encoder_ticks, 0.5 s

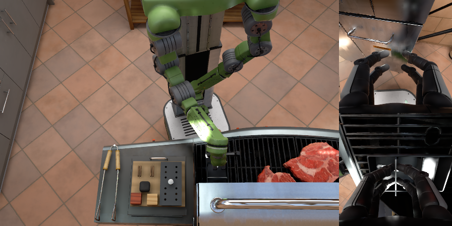R joints -11 -4 69 45 58 -136 79, 535 -77 958, 3 12 -99, 97 -24 0, 0, tips 19 -5 146, 18 7 146, -18 6 146, -18 -6 145. L joints -101 -17 43 16 91 86 22, 255 -43 669, 86 -5 -50, -6 -100 0, 28, tips 18 22 147, 18 -22 147, -18 -22 147, -18 22 147. Torso joints 757. Base. Camera 868 -336 2318, -42 7 -90, 25 97 -4
1918,2001,2835,2562,2707,501,2943,0,19,-5,146,18,7,146,-18,6,146,-18,-6,145,901,1853,2539,2225,3080,3030,2293,28,18,22,147,18,-22,147,-18,-22,147,-18,22,147,757,0,0,2048

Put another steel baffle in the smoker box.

1918,2001,2823,2565,2699,513,2934,0,18,23,128,18,-32,117,-18,-29,121,-18,28,122,901,1853,2539,2225,3080,3030,2293,28,18,22,147,18,-22,147,-18,-22,147,-18,22,147,757,0,0,2048
